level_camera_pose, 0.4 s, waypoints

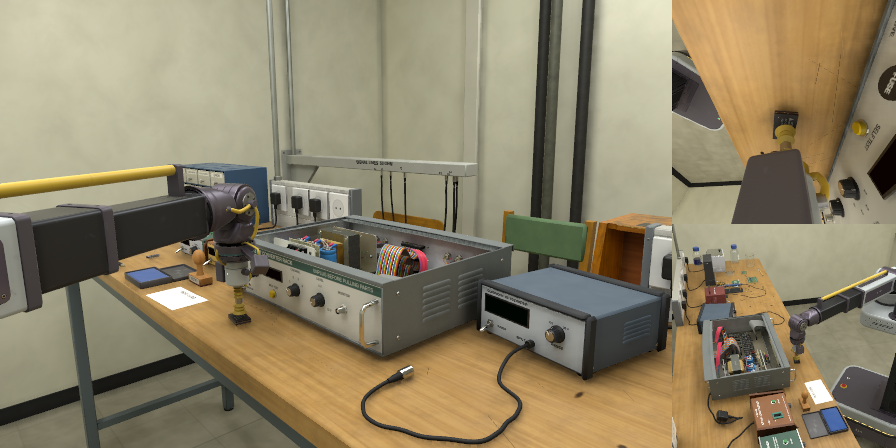R -178 319 850, 0 100 0, 66 0 75, 40. Camera 337, -1 19 98, 100 3 0
R456580463500600500566500575040

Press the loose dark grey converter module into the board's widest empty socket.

R456582463500600500566500575000
